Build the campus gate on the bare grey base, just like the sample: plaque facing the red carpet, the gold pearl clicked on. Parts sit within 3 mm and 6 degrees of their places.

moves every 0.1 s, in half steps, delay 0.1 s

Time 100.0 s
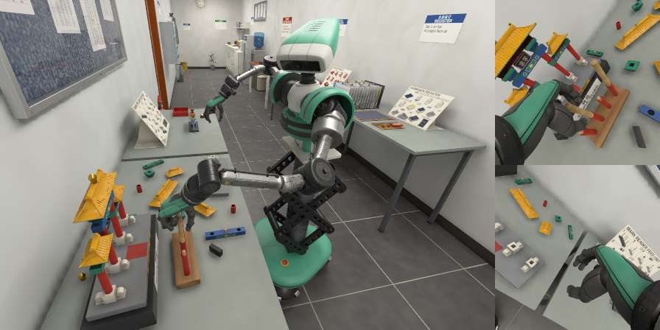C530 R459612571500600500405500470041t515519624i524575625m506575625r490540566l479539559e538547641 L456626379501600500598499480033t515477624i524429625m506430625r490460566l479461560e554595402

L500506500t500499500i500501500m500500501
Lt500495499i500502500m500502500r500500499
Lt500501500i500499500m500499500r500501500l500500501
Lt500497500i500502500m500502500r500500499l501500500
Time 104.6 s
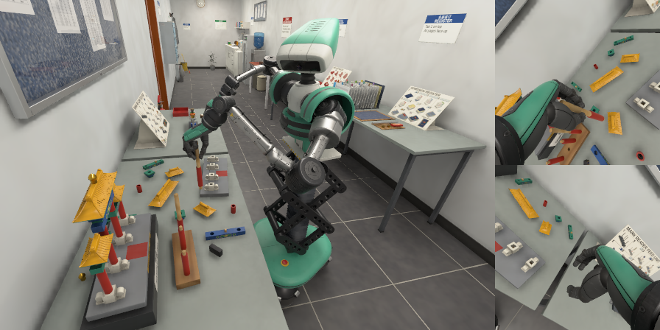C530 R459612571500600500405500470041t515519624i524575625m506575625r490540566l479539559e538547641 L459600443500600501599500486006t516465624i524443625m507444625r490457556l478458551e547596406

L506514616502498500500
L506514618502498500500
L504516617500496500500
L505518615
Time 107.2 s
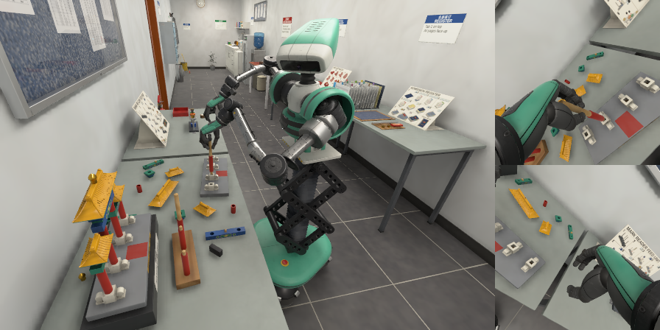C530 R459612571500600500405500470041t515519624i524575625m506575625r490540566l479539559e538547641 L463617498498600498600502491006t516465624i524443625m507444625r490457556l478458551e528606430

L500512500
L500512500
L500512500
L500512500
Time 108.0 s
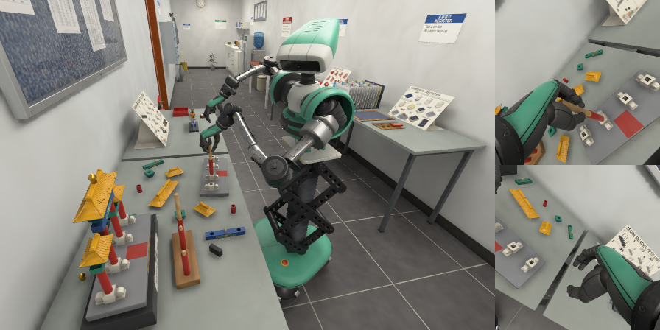C530 R459612571500600500405500470041t515519624i524575625m506575625r490540566l479539559e538547641 L462621498498600498600502491005t516464624i524443626m506444625r490457556l478458551e530608430

hold
Lt500495499i499503499m500503499
Lt500501500i500501500m500501500
Li500499500m500499500
Lt500501500i500498500m500498500
Lt500501500i500497500m500497500
Lt500502500i500497500m500497500
Lt500505500i500495500m500494500r500500503l500501503
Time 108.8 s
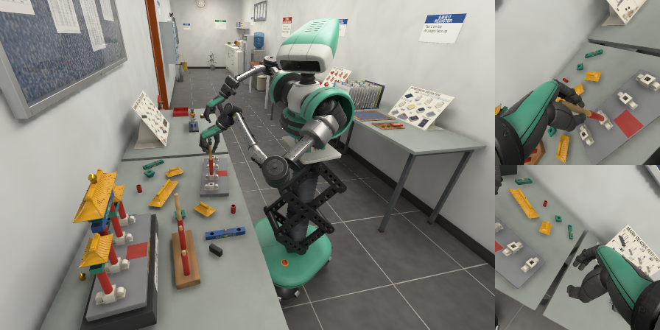C530 R459612571500600500405500470041t515519624i524575625m506575625r490540566l479539559e538547641 L462622498498600498600502491010t516467624i524441626m506442625r490457556l478458551e530608430

Lt500503500r500501504
Lr500502507l501502506
Lt499500500l500501503
L500486500t499504500i500496500m500496500r500499503l501502503
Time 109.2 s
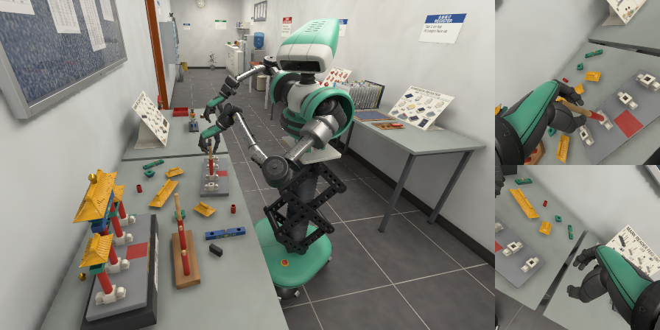C530 R459612571500600500405500470041t515519624i524575625m506575625r490540566l479539559e538547641 L462622498498600498600502491019t516470624i524436626m506437625r490459561l478460554e530608430

L500460500m500496500r500500502l501501503
L500438502r500500502
L500430500
L500430498t500503500i500497500m500496500r500501501l500500501
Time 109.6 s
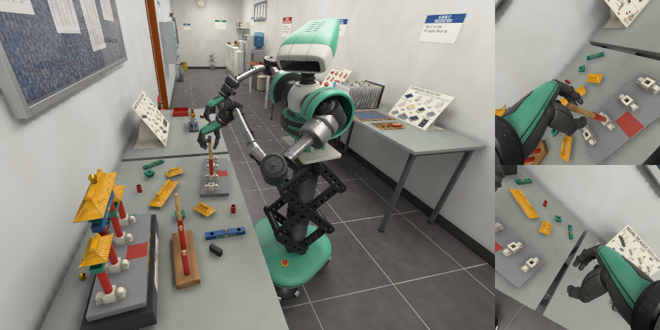C530 R459612571500600500405500470041t515519624i524575625m506575625r490540566l479539559e538547641 L462615498498600498600502491026t515474624i524433626m506433625r490459565l479461559e527605430

L501430494
L497438477
L493452453
L491470424500502498500
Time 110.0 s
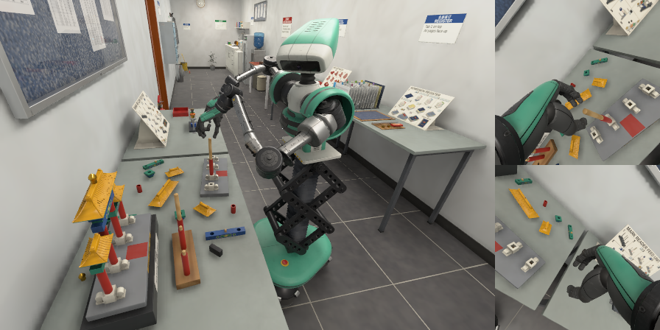C530 R459612571500600500405500470041t515519624i524575625m506575625r490540566l479539559e538547641 L462601496498600498600502491032t515476624i524430626m506429625r490460566l479461559e523600432

L487486402500504498500e537490440
L485496387
L486500384502504500500
L486502384502504500500
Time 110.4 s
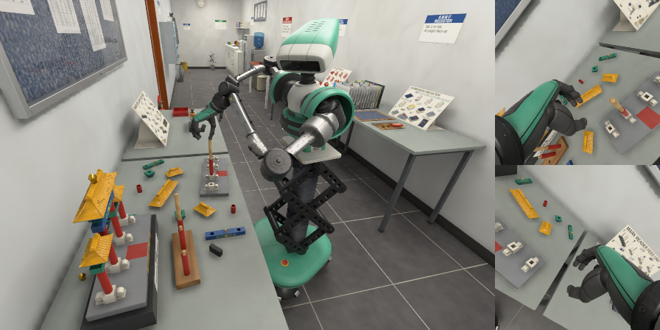C530 R459612571500600500405500470041t515519624i524575625m506575625r490540566l479539559e538547641 L459598478499600498599501489032t515477624i524430626m506429625r490460566l479461559e529597421

L485504385500504500500
L485504385500504500500
L485504385
L485504385500504498500
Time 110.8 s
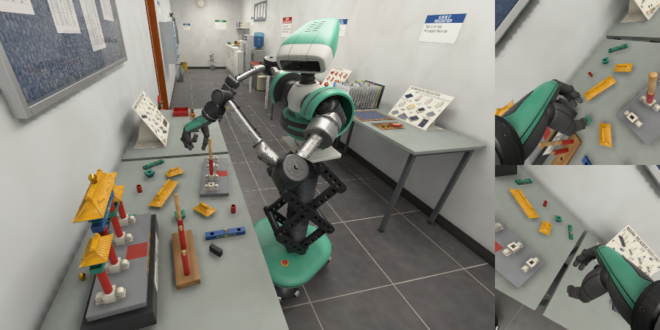C530 R459612571500600500405500470041t515519624i524575625m506575625r490540566l479539559e538547641 L456598455499600499599501486032t515477624i524430626m506429625r490460566l479461559e539597411

L485502385
L485502385500504500500
L485504385500504500500
L487506390500504500500
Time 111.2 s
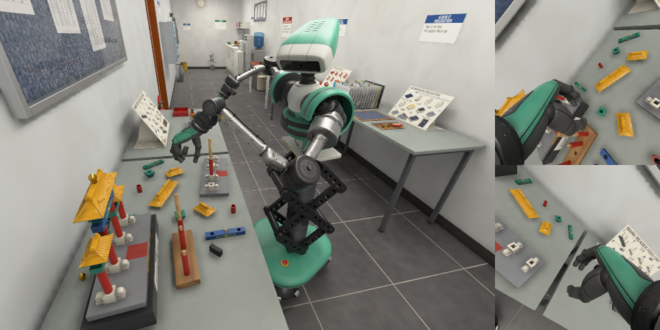C530 R459612571500600500405500470041t515519624i524575625m506575625r490540566l479539559e538547641 L452599431500600499599500483032t515477624i524430626m506429625r490460566l479461559e545594406

L486510394
L487518408500502500500
L490530428500502500500
L495536453
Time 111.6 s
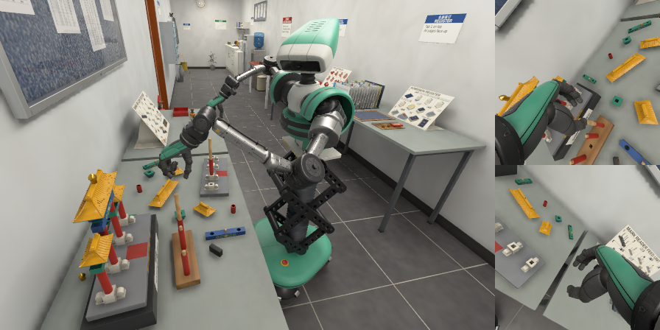C530 R459612571500600500405500470041t515519624i524575625m506575625r490540566l479539559e538547641 L449602410501600500598499481032t515477624i524430626m506429625r490460566l479461559e546592404

L499536476
L499526490
L500512498
hold
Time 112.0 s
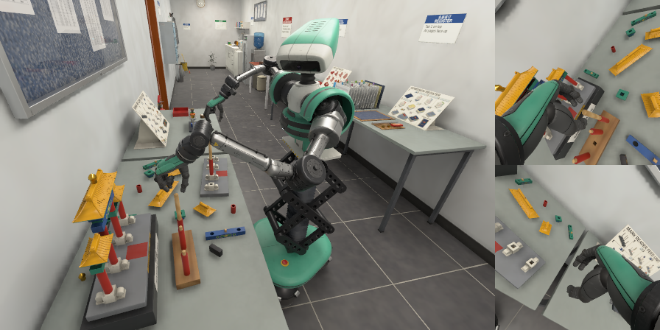C530 R459612571500600500405500470041t515519624i524575625m506575625r490540566l479539559e538547641 L448609403501600500598499480032t515477624i524430626m506429625r490460566l479461559e548593404

hold
L500500500
L498510500
L498526500500502500500
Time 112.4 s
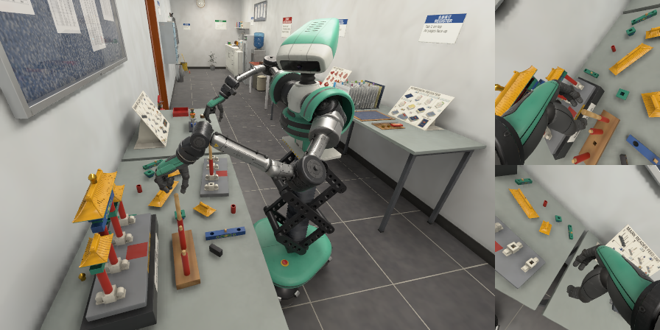C530 R459612571500600500405500470041t515519624i524575625m506575625r490540566l479539559e538547641 L448609403501600500598499481032t515477624i524430626m506429625r490460566l479461559e548593404

L498542500
L498556500
L500564500
L500564500
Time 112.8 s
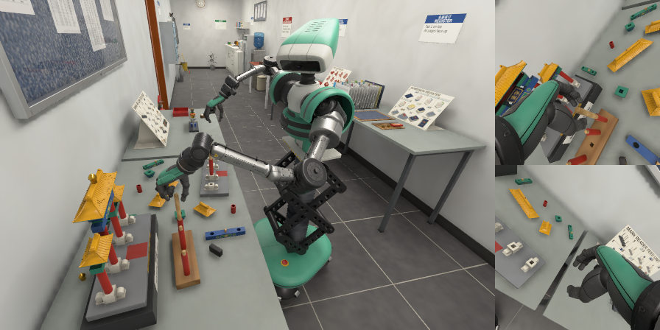C530 R459612571500600500405500470041t515519624i524575625m506575625r490540566l479539559e538547641 L448619403501600500598499480032t515477624i524430626m506429625r490460566l479461559e549596405

L500550500t500498500i500502500m500501500
L500536502t501494499i499504499m500503499r500500499l500500499
L500520502t500497500i500503500m500502500r500500501l500499500
Lt500498500i500502500m500501500r500500501
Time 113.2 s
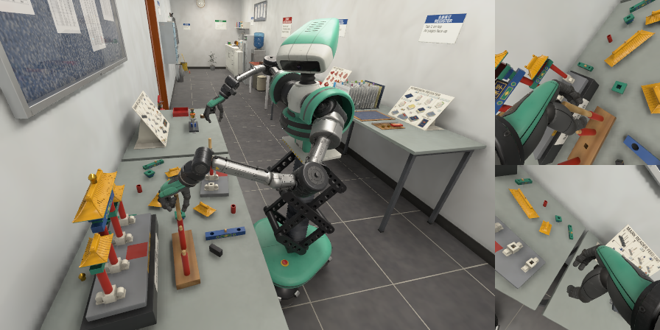C530 R459612571500600500405500470041t515519624i524575625m506575625r490540566l479539559e538547641 L448628403501600500598499480027t515473624i524432625m506431625r490460565l479461559e551600406

Lt500495499i500503499m500503499r500500499l500500499
Lt500498500i500502500m500505500r499500500l500501500
Lt500497500i500504500l500500501
Lt500498501m500504501r500500501
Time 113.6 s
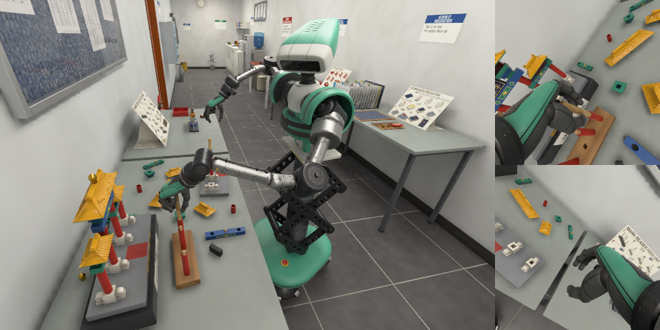C530 R459612571500600500405500470041t515519624i524575625m506575625r490540566l479539559e538547641 L448629403501600500598499480021t515470624i524435625m506434625r490460565l478461559e551600406

Lt500497500i500505500m500505500
Lt500496500i500504500m500505500
Lt500496500i500505500m500505500
Lt500496500i500505500m500505500
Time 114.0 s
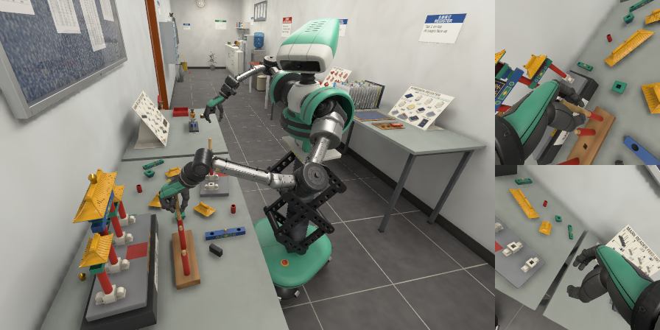C530 R459612571500600500405500470041t515519624i524575625m506575625r490540566l479539559e538547641 L448629403501600500598499480011t515466624i524441625m506440625r490460566l478461560e551600406

Lt500496500i500505500m500505500
Lt500498499i500501499m500501499
Lt500494498i499502499m500502498r500500499l501500499
Lt501489496i499503498m500504497r500500497l501500497
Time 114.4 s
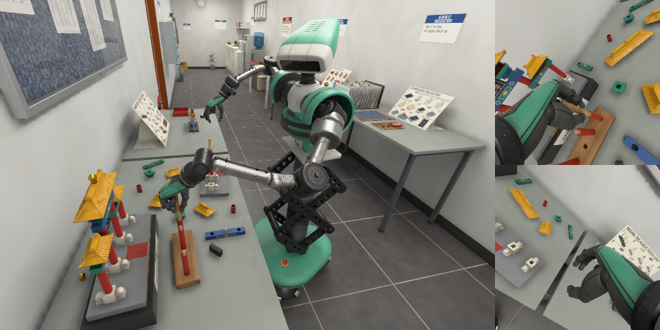C530 R459612571500600500405500470041t515519624i524575625m506575625r490540566l479539559e538547641 L448629403500600500598499480008t515466625i524443625m506443626r490460566l478461560e551600406

Lt501488496i499505498
Lm500505498r500500497l501500497
Lt501490497r500500497
Lr500500497l500500498
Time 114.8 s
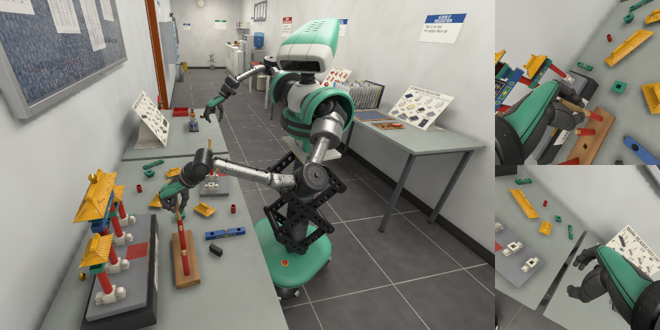C530 R459612571500600500405500470041t515519624i524575625m506575625r490540566l479539559e538547641 L448629403501600500598499480006t515464624i524443625m507443625r490460563l479461556e551600406

Lr500500497l500500498
hold
R500496500 L502496500r500499497l500499498
R500480498 L502474500
R500462498 L504448502
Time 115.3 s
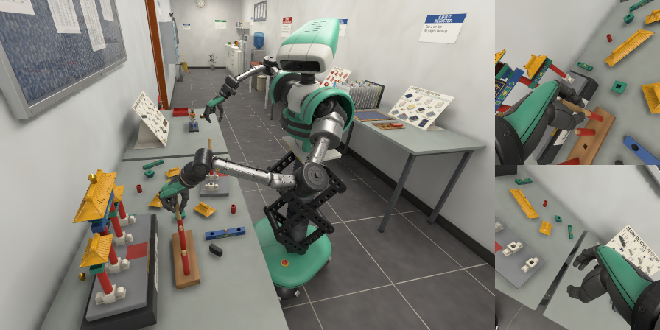C530 R459611571500600500405500470041t515519624i524575625m506575625r490540566l479539559e538547641 L448629403501600500598499480006t515464624i524443625m507443625r490460559l479460554e551600406

R502448500 L512434518r500499498l500499498
R502444502 L524438535
R500448502 L539446559500498500500e530490481
R500456500 L551452577r499498499
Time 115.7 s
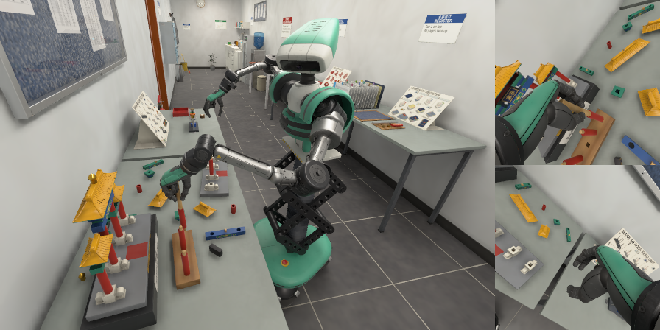C530 R459602571500600500405500470041t515519624i524575625m506575625r490540566l479539559e539545641 L450617406500600500598500480006t515464624i524443625m507443625r490459557l478459551e552597404

R500474500 L560462588500498500500
L562466592502496500500
L564470592
L562470592
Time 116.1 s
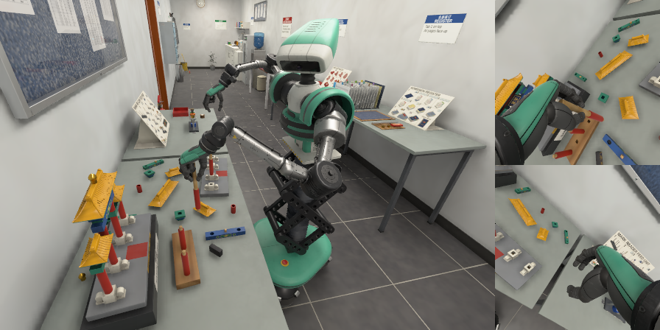C530 R459596571500600500405500470041t515519624i524575625m506575625r490540566l479539559e540544641 L462609423499600500598501482006t515464624i524443625m507443625r490457556l478459551e560596401

L562470592500498498500
L562472592
L562470592502498500500
L562470592502498500500
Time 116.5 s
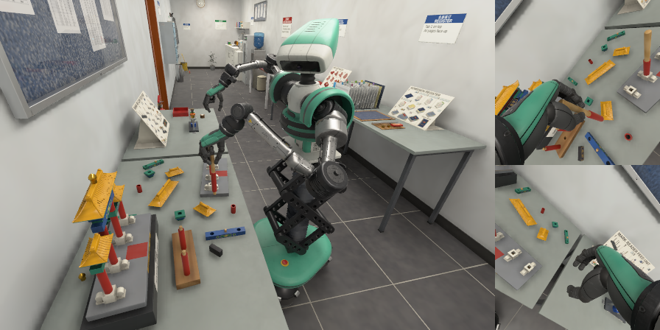C530 R459596571500600500405500470041t515519624i524575625m506575625r490540566l479539559e540544641 L475603441499600499599501484006t516464624i524443625m507443625r490457556l478459551e563596399

L560470592502496498500
L557472593
L543476598502498500500e437494521
L526484602e425472521
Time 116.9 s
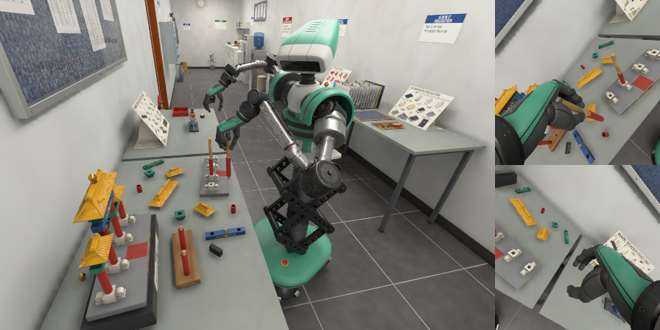C530 R459596571500600500405500470041t515519624i524575625m506575625r490540566l479539559e540544641 L487597460499600500599501486006t516464624i524443625m507443625r490457556l478459551e557596401

L502496603500498500500e412464530
L480506602500498498500e407466539
L456514598502498498500e409480556
L443520592502498500500e418496567
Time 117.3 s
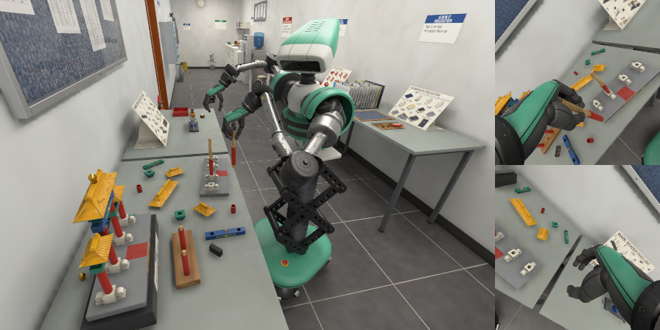C530 R459596571500600500405500470041t515519624i524575625m506575625r490540566l479539559e540544641 L489596480499600500599501487006t516464624i524443625m507443625r490457556l478459551e540590408

L435526591502498502500e425506574
L435526591502498502500
L433526589502496502500
L435526589
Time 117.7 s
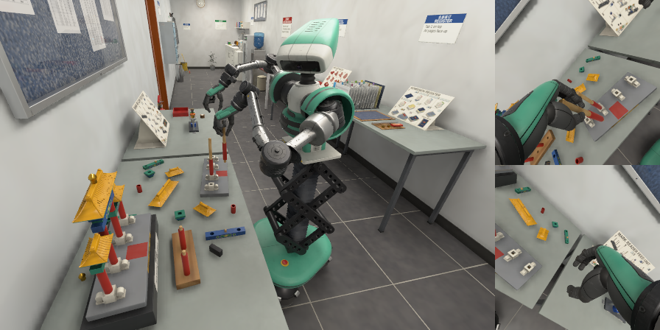C530 R459597571500600500405500470041t515519624i524575625m506575625r490540566l479539559e540544641 L477600499499600500599501489006t516464624i524443625m507443625r490457556l478459551e524590422

L438530585
L443536576502498502500
L453542559
L467544544502498502500
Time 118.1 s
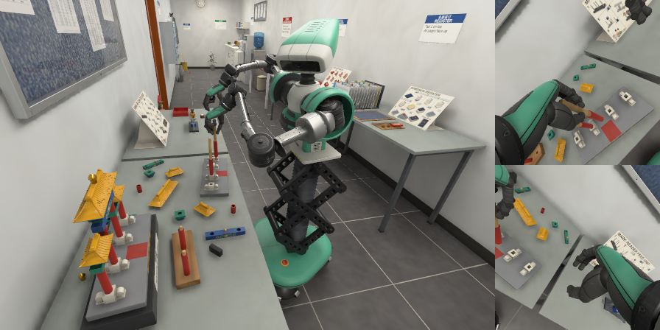C530 R459597571500600500405500470041t515519624i524575625m506575625r490540566l479539559e540544641 L465607517499600500600501491006t516464624i524443625m507443625r490457556l478459551e515590438

L481542524
L491534509
L496520502
hold
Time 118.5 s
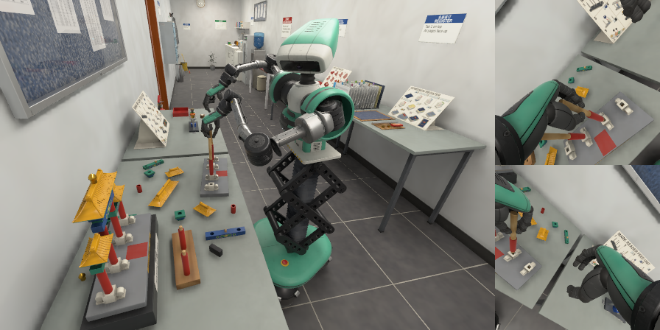C530 R459597571500600500405500470041t515519624i524575625m506575625r490540566l479539559e540544641 L461614523498600500600502491006t516464624i524443625m507443625r490457556l478459551e514593443

L500502500
hold
hold
L502502500
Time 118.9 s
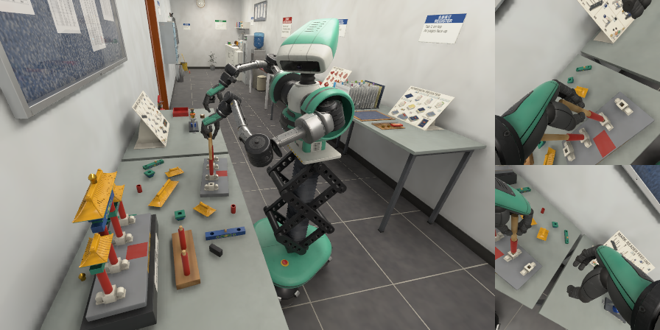C530 R459597571500600500405500470041t515519624i524575625m506575625r490540566l479539559e540544641 L460616523498600501600502491006t516464624i524443625m507443625r490457556l478459551e515594443

L502506500498500502500
L502510500e500496496
L502510500
L500510500
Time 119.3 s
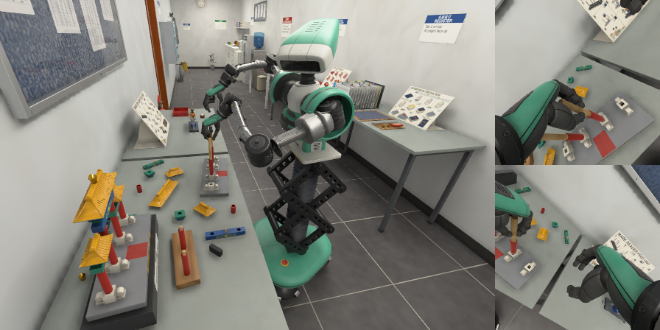C530 R459596571500600500405500470041t515519624i524575625m506575625r490540566l479539559e540544641 L461618523497600500600503491006t516464624i524443625m507443625r490457556l478459551e515594443

L500512500
L500512498
L502512498
L500512500
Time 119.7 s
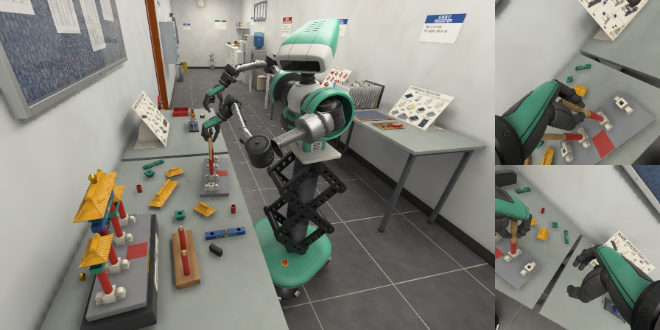C530 R459597571500600500405500470041t515519624i524575625m506575625r490540566l479539559e540544641 L461620523497600500600503491006t516464624i524443625m507443625r490457556l478459551e515594443

L500510500
L500506500
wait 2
Lt501495499i499503499m499503499
Lt500501500i500500501m500501500
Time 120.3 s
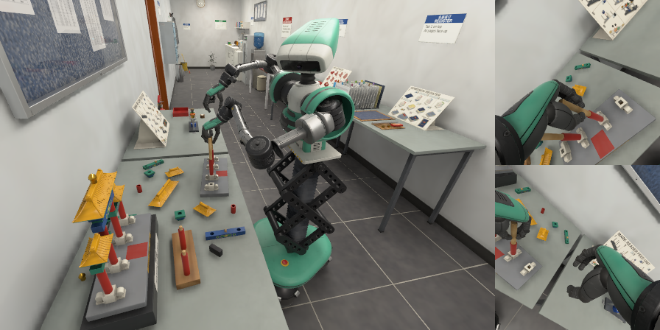C530 R459596571500600500405500470041t515519624i524575625m506575625r490540566l479539559e540544641 L461622523497600500600503491006t516464624i524443625m506443625r490457556l478459551e516595442

Li500499500m500499500
Lt500501500i500498500m501498500
Lt500502500i500497500m500497500
Lt500503500i500497500m500497500
Lt500503500i500497500m500496500
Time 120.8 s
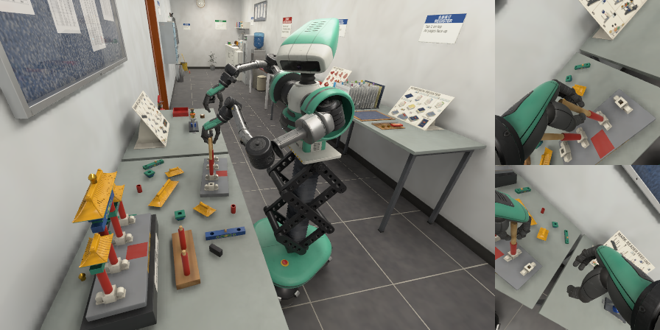C530 R459597571500600500405500470041t515519624i524575625m506575625r490540566l479539559e540544641 L461622523497600500600503491011t515467624i524440626m507440625r490457556l478459551e516595442

Li500497500r500502504l500500503
Lt500502500m500498500r500501504l500501503
Lr500502507l501502506
R500490500 L500484500t500505500i500495500m500495500
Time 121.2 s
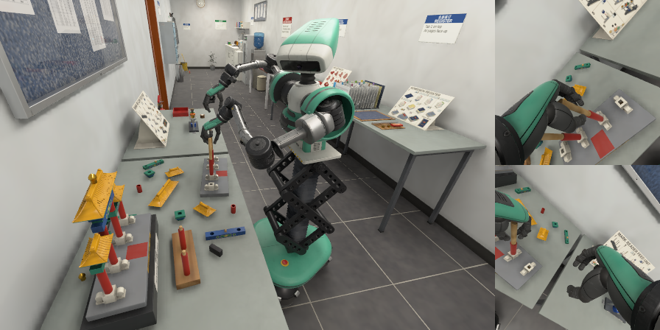C530 R459596571500600500405500470041t515519624i524575625m506575625r490540566l479539559e540544641 L461622523497600500600503491018t515469624i524437626m507437625r490459559l478459554e516595442

R500476500 L500460500r500500503l500500503
R500466500 L500436500r500500502l500500502
R500464500 L500428500r500500502
R500472500 L500428498t500505500i499496500m499496500e484456502
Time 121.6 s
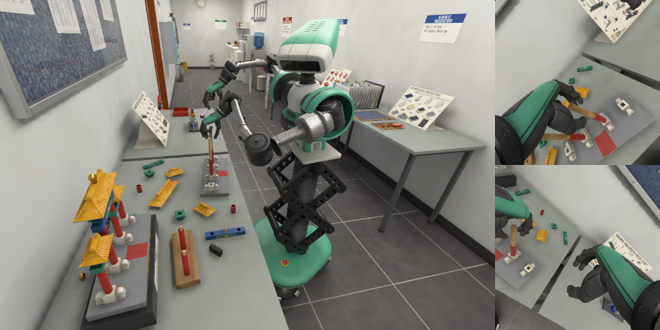C530 R459592571500600500405500470041t515519624i524575625m506575625r490540566l479539559e540544641 L461613523497600500600503491027t515474624i524432626m507432625r490459564l478461558e514593443

R500486500 L501430492t500506500i499494500m499495500r500500501l501500501e486454496
L501438472e494462481
Re500494498 L505452444500502498500i500498500m500498500
L508468414
